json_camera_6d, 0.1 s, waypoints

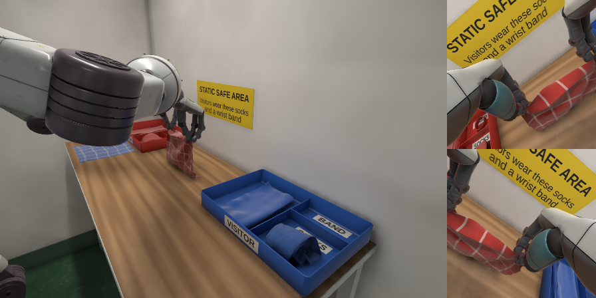R -125 -48 939, -1 93 36, 76 -23 60, 0, tips 22 49 153, 32 64 154, 7 62 155. L -236 -107 1081, -1 93 36, -87 17 -47, 0, tips 20 -51 153, 29 -62 155, 5 -62 155. Base. Camera 477, 1 -93 -36
{"right": {"position": [-0.125, -0.048, 0.939], "rotation": [-0.645, -0.282, 0.710, 0.764, -0.227, 0.604], "gripper": 0.000, "thumb": [0.022, 0.049, 0.153], "index": [0.032, 0.064, 0.154], "middle": [0.007, 0.062, 0.155]}, "left": {"position": [-0.236, -0.107, 1.081], "rotation": [0.497, 0.316, -0.808, -0.868, 0.175, -0.466], "gripper": 0.000, "thumb": [0.020, -0.051, 0.153], "index": [0.029, -0.062, 0.155], "middle": [0.005, -0.062, 0.155]}, "base": [0.000, 0.000, 0.000]}

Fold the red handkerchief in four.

{"right": {"position": [-0.145, -0.020, 0.934], "rotation": [-0.649, -0.278, 0.708, 0.761, -0.233, 0.606], "gripper": 0.000, "thumb": [0.025, 0.079, 0.140], "index": [0.029, 0.046, 0.146], "middle": [0.007, 0.051, 0.148]}, "left": {"position": [-0.256, -0.079, 1.076], "rotation": [0.464, 0.324, -0.825, -0.886, 0.155, -0.437], "gripper": 0.000, "thumb": [0.025, -0.083, 0.139], "index": [0.029, -0.042, 0.145], "middle": [0.007, -0.052, 0.149]}, "base": [0.000, 0.000, 0.000]}
